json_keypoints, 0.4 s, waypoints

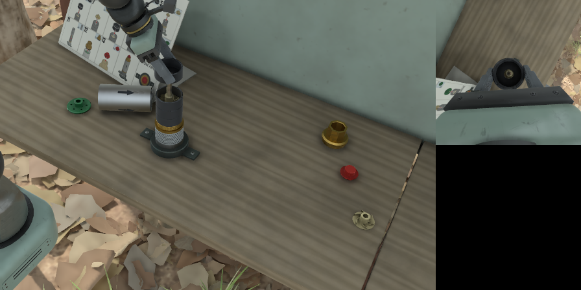R 490 -138 249, 25 -43 -87, -86 -51 0, 64. Base. Camera -305 -671 967, 63 31 -71, 50 -87 6
{"arm": {"points": [459.6, -86.1, 353.2, 526.0, -116.9, 249.2, 453.7, -159.3, 249.4]}, "base": [0.0, 0.0, 0.000]}

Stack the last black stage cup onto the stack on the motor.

{"arm": {"points": [459.8, -86.4, 344.5, 520.7, -120.3, 240.5, 459.2, -156.3, 240.6]}, "base": [0.0, 0.1, 0.000]}
